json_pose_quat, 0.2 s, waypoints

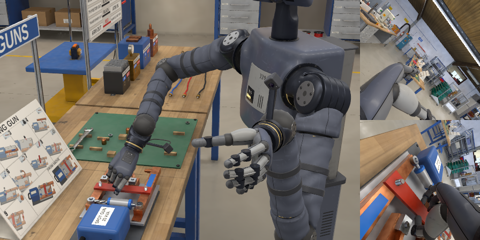R 503 -173 46, 36 -20 -91, 49 87 0, 17, tips 17 24 107, 17 68 108, 6 45 63, -10 43 56, -22 42 50. L 461 489 501, 100 7 4, 8 -99 -11, 96, tips 15 12 123, 21 -106 124, 4 -106 125, -13 -107 122, -28 -104 102. Base. Camera 737 1124 872, -30 -86 -41, -95 33 -1
{"right": {"position": [0.503, -0.173, 0.046], "rotation": [0.205, 0.247, 0.946, -0.054], "gripper": 0.017, "thumb": [0.017, 0.024, 0.107], "index": [0.017, 0.068, 0.108], "middle": [0.006, 0.045, 0.063], "ring": [-0.010, 0.043, 0.056], "little": [-0.022, 0.042, 0.050]}, "left": {"position": [0.461, 0.489, 0.501], "rotation": [0.066, -0.694, 0.011, -0.717], "gripper": 0.096, "thumb": [0.015, 0.012, 0.123], "index": [0.021, -0.106, 0.124], "middle": [0.004, -0.106, 0.125], "ring": [-0.013, -0.107, 0.122], "little": [-0.028, -0.104, 0.102]}, "base": [0.000, 0.000, 0.000]}

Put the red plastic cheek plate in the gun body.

{"right": {"position": [0.504, -0.173, 0.045], "rotation": [0.204, 0.247, 0.946, -0.054], "gripper": 0.022, "thumb": [0.016, 0.020, 0.107], "index": [0.016, 0.072, 0.108], "little": [-0.021, 0.042, 0.050]}, "left": {"position": [0.462, 0.489, 0.501]}}
